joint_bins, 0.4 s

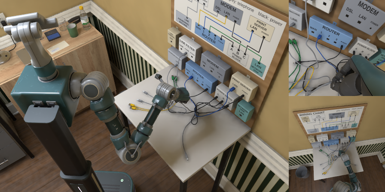R joints -25 17 58 127 31 -83 26, 263 -508 158, 17 11 -98, 54 -84 0, 0, tips 15 39 125, 17 52 126, 7 45 63, -10 43 56, -22 41 51. Torso joints 864. Base. Camera -626 -485 1248, 64 11 -76, 8 -99 -8

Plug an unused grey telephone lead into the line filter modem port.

124 126 131 129 137 133 119 1 128 128 128 128 128 128 128 128 128 128 128 128 128 128 128 128 128 128 128
